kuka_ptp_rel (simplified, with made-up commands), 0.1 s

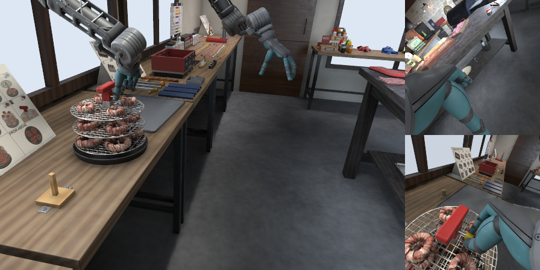R joints -34 74 1 105 100 -87 -102, 197 -438 1061, -31 -13 -94, -42 91 1, 5, tips 17 31 124, 16 57 125, 7 45 63, -11 43 57. L joints 33 18 -53 94 8 -78 53, 562 45 1103, 0 0 -100, -100 0 0, 96, tips 15 12 123, 21 -106 124, 4 -106 125, -13 -107 122. Torso joints 637. Base. Camera 914 -1126 1368, -45 79 -42, 86 52 5

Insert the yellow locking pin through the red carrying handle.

R: PTP_REL {A1 -0.67, A2 0.05, A3 0.54, A4 0.07, A5 0.04, A6 0.09, A7 -0.13}
R: GRIP(0.0)
